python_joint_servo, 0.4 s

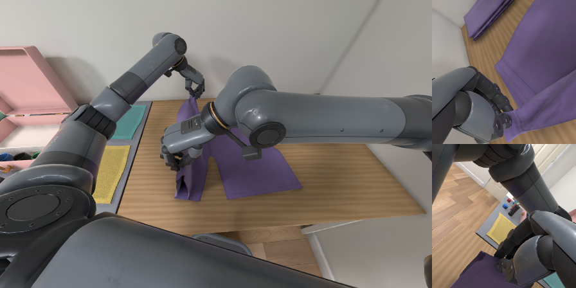R joints 84 47 -61 137 103 -46 -5, 274 142 215, -6 19 -98, -36 91 20, 0, tips 16 44 121, 24 56 125, 6 57 126, -13 49 121. L joints 55 52 -31 80 81 -82 -43, 676 261 128, 9 20 -98, -37 92 16, 0, tips 16 -45 121, 25 -59 125, 6 -57 124, -13 -52 121. Torso joints 551. Base. Head 14 52. Camera 123 18 519, 60 15 -79, 24 -97 0
right.servo_j([1.459, 0.812, -1.071, 2.388, 1.797, -0.808, -0.088])
right.gripper.move(0.000)
right.move_thumb(0.016, 0.044, 0.121)
right.move_index(0.024, 0.056, 0.125)
right.move_middle(0.006, 0.057, 0.126)
right.move_ring(-0.013, 0.049, 0.121)
left.servo_j([0.953, 0.902, -0.548, 1.403, 1.410, -1.433, -0.744])
left.gripper.move(0.000)
left.move_thumb(0.016, -0.045, 0.121)
left.move_index(0.025, -0.059, 0.125)
left.move_middle(0.006, -0.057, 0.124)
left.move_ring(-0.013, -0.052, 0.121)
torso.move(0.551)
base.move(0.000, 0.000, 0.000)
head.move(0.244, 0.909)

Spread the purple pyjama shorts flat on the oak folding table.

right.servo_j([1.384, 0.926, -0.935, 2.411, 1.956, -0.867, -0.205])
right.move_thumb(0.022, 0.074, 0.104)
right.move_index(0.022, 0.032, 0.113)
right.move_middle(0.006, 0.042, 0.119)
right.move_ring(-0.013, 0.048, 0.121)
left.servo_j([1.003, 0.873, -0.581, 1.403, 1.369, -1.446, -0.710])
left.move_thumb(0.022, -0.074, 0.104)
left.move_index(0.023, -0.036, 0.114)
left.move_middle(0.006, -0.047, 0.119)
head.move(0.245, 0.909)
